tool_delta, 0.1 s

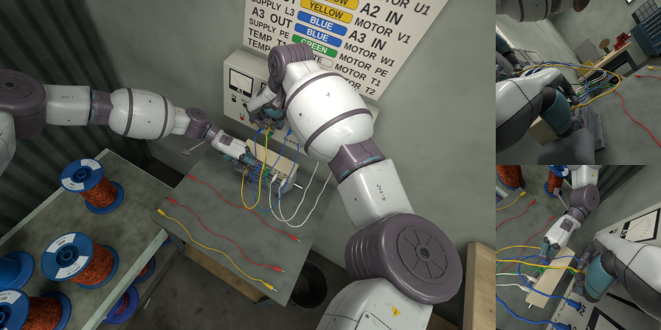R 122 589 514, 43 90 -8, -77 41 49, 0, tips 25 45 133, 28 71 135, 9 56 78. L 64 747 450, 56 81 -18, -72 58 38, 0, tips 24 -44 133, 27 -70 135, 8 -56 79. Base. Camera 879, 7 85 53, 100 -8 0

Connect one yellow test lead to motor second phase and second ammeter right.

R497500500500500500501t501505498i501496498m500500501 L498500500500500500500t501496498i501505498m500500500 B500500500
